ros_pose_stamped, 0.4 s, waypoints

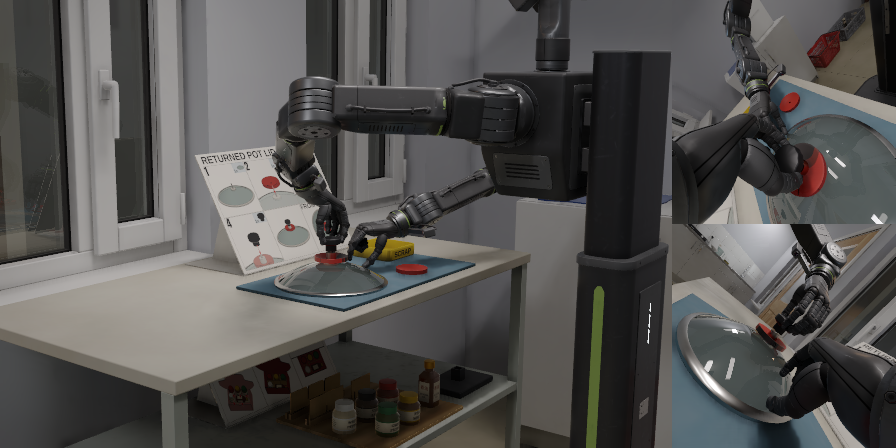R 475 46 43, 25 47 -85, 40 75 53, 18, tips 12 18 105, 13 61 106, 5 36 63, -8 34 56, -18 33 50. L 475 144 107, 0 3 -100, 18 98 3, 35, tips 13 -17 104, 18 -65 105, 3 -65 105, -10 -59 103, -23 -61 92. Base. Camera -732 1701 494, 60 -78 -18, -79 -61 0
right_pose: {position: {x: 0.4746, y: 0.0460, z: 0.0429}, orientation: {x: 0.231, y: 0.934, z: 0.266, w: 0.066}}
right_gripper: {position: 0.0178}
right_thumb: {thumb_x: 0.0123, thumb_y: 0.0182, thumb_z: 0.1046}
right_index: {index_x: 0.0129, index_y: 0.0606, index_z: 0.1055}
right_middle: {middle_x: 0.0049, middle_y: 0.0364, middle_z: 0.0629}
right_ring: {ring_x: -0.0085, ring_y: 0.0341, ring_z: 0.0557}
right_little: {little_x: -0.0178, little_y: 0.0328, little_z: 0.0500}
left_pose: {position: {x: 0.4748, y: 0.1443, z: 0.1065}, orientation: {x: -0.091, y: -0.996, z: -0.014, w: 0.001}}
left_gripper: {position: 0.0349}
left_thumb: {thumb_x: 0.0130, thumb_y: -0.0173, thumb_z: 0.1042}
left_index: {index_x: 0.0181, index_y: -0.0646, index_z: 0.1053}
left_middle: {middle_x: 0.0031, middle_y: -0.0652, middle_z: 0.1049}
left_ring: {ring_x: -0.0104, ring_y: -0.0588, ring_z: 0.1026}
left_little: {little_x: -0.0227, little_y: -0.0611, little_z: 0.0917}
base: {forward: 0.0000, left: 0.0000, turn_left: 0.000}

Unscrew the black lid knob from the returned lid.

right_pose: {position: {x: 0.4753, y: 0.0472, z: 0.0409}, orientation: {x: 0.231, y: 0.933, z: 0.268, w: 0.066}}
right_gripper: {position: 0.0216}
right_thumb: {thumb_x: 0.0136, thumb_y: 0.0146, thumb_z: 0.1053}
right_index: {index_x: 0.0124, index_y: 0.0606, index_z: 0.1053}
right_middle: {middle_x: 0.0053, middle_y: 0.0367, middle_z: 0.0620}
right_ring: {ring_x: -0.0086, ring_y: 0.0338, ring_z: 0.0553}
right_little: {little_x: -0.0180, little_y: 0.0325, little_z: 0.0503}
left_pose: {position: {x: 0.4762, y: 0.1429, z: 0.1068}, orientation: {x: 0.254, y: -0.967, z: -0.004, w: 0.000}}
left_gripper: {position: 0.0200}
left_thumb: {thumb_x: 0.0140, thumb_y: -0.0344, thumb_z: 0.1002}
left_index: {index_x: 0.0170, index_y: -0.0544, index_z: 0.1033}
left_middle: {middle_x: 0.0032, middle_y: -0.0609, middle_z: 0.1047}
left_ring: {ring_x: -0.0104, ring_y: -0.0597, ring_z: 0.1026}
left_little: {little_x: -0.0227, little_y: -0.0613, little_z: 0.0917}
base: {forward: -0.0001, left: 0.0001, turn_left: 0.000}
